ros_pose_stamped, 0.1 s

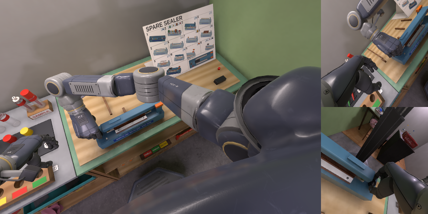R 406 84 89, -1 1 -100, -100 -1 1, 9, tips 15 30 124, 15 63 125, 7 45 62, -10 43 56, -22 42 51. L 362 224 186, 0 -1 -100, -93 38 0, 38, tips 15 -21 124, 24 -74 125, 6 -73 125, -10 -40 66, -21 -39 59. Base. Head -30 60. Camera 91 -31 681, 43 -25 -87, -50 -87 0
right_pose: {position: {x: 0.4058, y: 0.0844, z: 0.0887}, orientation: {x: 0.710, y: -0.704, z: -0.010, w: 0.000}}
right_gripper: {position: 0.0089}
right_thumb: {thumb_x: 0.0153, thumb_y: 0.0303, thumb_z: 0.1240}
right_index: {index_x: 0.0152, index_y: 0.0630, index_z: 0.1254}
right_middle: {middle_x: 0.0068, middle_y: 0.0454, middle_z: 0.0624}
right_ring: {ring_x: -0.0098, ring_y: 0.0430, ring_z: 0.0557}
right_little: {little_x: -0.0218, little_y: 0.0421, little_z: 0.0508}
left_pose: {position: {x: 0.3624, y: 0.2244, z: 0.1860}, orientation: {x: 0.558, y: -0.830, z: 0.002, w: 0.002}}
left_gripper: {position: 0.0379}
left_thumb: {thumb_x: 0.0153, thumb_y: -0.0206, thumb_z: 0.1241}
left_index: {index_x: 0.0241, index_y: -0.0737, index_z: 0.1255}
left_middle: {middle_x: 0.0060, middle_y: -0.0734, middle_z: 0.1252}
left_ring: {ring_x: -0.0097, ring_y: -0.0399, ring_z: 0.0662}
left_little: {little_x: -0.0214, little_y: -0.0391, little_z: 0.0594}
base: {forward: 0.0000, left: 0.0000, turn_left: 0.000}
head: {pan: -0.524, tilt: 1.046}

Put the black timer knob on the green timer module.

right_pose: {position: {x: 0.4058, y: 0.0843, z: 0.0888}, orientation: {x: 0.710, y: -0.704, z: -0.010, w: 0.000}}
right_gripper: {position: 0.0000}
right_thumb: {thumb_x: 0.0153, thumb_y: 0.0312, thumb_z: 0.1235}
right_index: {index_x: 0.0157, index_y: 0.0615, index_z: 0.1249}
right_middle: {middle_x: 0.0068, middle_y: 0.0454, middle_z: 0.0623}
right_ring: {ring_x: -0.0099, ring_y: 0.0432, ring_z: 0.0555}
right_little: {little_x: -0.0215, little_y: 0.0421, little_z: 0.0508}
left_pose: {position: {x: 0.3625, y: 0.2245, z: 0.1859}, orientation: {x: 0.558, y: -0.830, z: 0.002, w: 0.002}}
left_gripper: {position: 0.0377}
left_thumb: {thumb_x: 0.0154, thumb_y: -0.0204, thumb_z: 0.1241}
left_middle: {middle_x: 0.0060, middle_y: -0.0730, middle_z: 0.1252}
left_ring: {ring_x: -0.0098, ring_y: -0.0400, ring_z: 0.0655}
left_little: {little_x: -0.0215, little_y: -0.0393, little_z: 0.0589}
base: {forward: -0.0001, left: -0.0001, turn_left: 0.000}
